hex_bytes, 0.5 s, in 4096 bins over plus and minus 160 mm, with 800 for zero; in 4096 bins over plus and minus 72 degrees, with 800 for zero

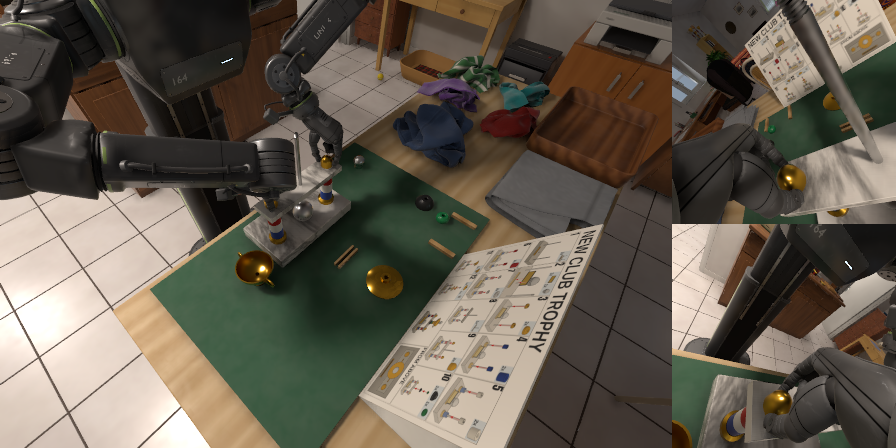R -121 480 425, 0 100 1, -27 -1 96, 14, tips 13 21 105, 13 58 105, 5 37 62, -8 34 56, -18 33 50. L -8 479 554, 0 100 0, -94 0 33, 13, tips 13 -22 105, 13 -59 106, 6 -36 62, -8 -33 56, -18 -33 50. Base. Camera 657, 2 79 61, 100 -3 0

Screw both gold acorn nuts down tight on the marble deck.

7FD804800803801A7DFFF80B8D07B381F7337B68097FF7CC8017FE7D380E8007E080680380F7F8801A7DFFF8147267B48228EF7B08008007DF8018007E78077FF7E5800800800
